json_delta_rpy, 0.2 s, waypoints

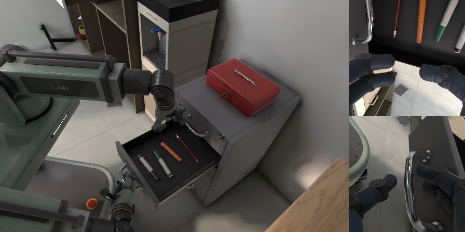R 358 86 37, -28 82 -49, 56 56 62, 28, tips 0 -21 146, 12 20 147, -12 27 147. L 492 260 203, 6 28 -96, -61 -75 -25, 27, tips 0 23 129, 12 -21 130, -12 -21 131. Camera 559 -245 810, -7 66 -74, 99 15 5

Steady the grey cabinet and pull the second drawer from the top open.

{"right": {"position": {"x": 4.5, "y": -25.9, "z": 25.4}, "rotation": {"roll": 0.4, "pitch": 0.3, "yaw": 0.5}, "thumb": {"thumb_x": 0.0, "thumb_y": 0.3, "thumb_z": -0.1}, "index": {"index_x": 0.0, "index_y": -0.4, "index_z": -0.1}, "middle": {"middle_x": 0.0, "middle_y": 0.0, "middle_z": 1.0}}, "left": {"position": {"x": 8.7, "y": -33.7, "z": -56.0}, "rotation": {"roll": -9.4, "pitch": -2.0, "yaw": -0.8}, "thumb": {"thumb_x": 0.0, "thumb_y": -0.1, "thumb_z": 0.0}, "index": {"index_x": 0.0, "index_y": -0.1, "index_z": -0.1}, "middle": {"middle_x": 0.0, "middle_y": 0.2, "middle_z": -0.1}}}
